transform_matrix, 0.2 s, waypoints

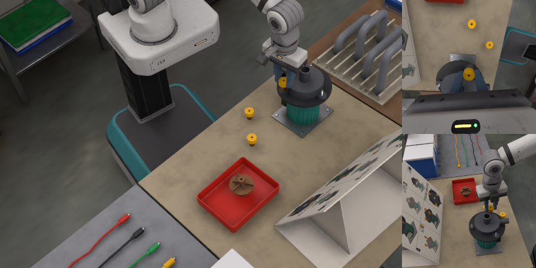R 630 115 171, 0 0 -100, -95 -32 0, 26. Camera 1514 -575 1368, -56 27 -78, 53 84 -9
matrix: 0.320 -0.947 0.000 0.630 -0.947 -0.320 0.001 0.115 -0.001 -0.001 -1.000 0.171; gripper: 0.026

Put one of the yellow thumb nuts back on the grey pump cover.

matrix: -0.612 -0.791 0.001 0.630 -0.791 0.612 0.000 0.115 0.000 -0.001 -1.000 0.171; gripper: 0.015
